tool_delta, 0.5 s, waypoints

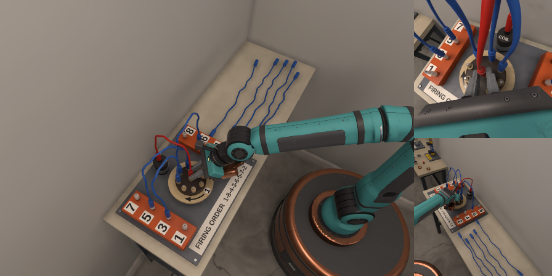R -31 903 430, -65 76 -9, -14 0 99, 16. Camera 1014, 2 84 54, 100 -2 0

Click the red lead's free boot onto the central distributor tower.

R490500514500498500484
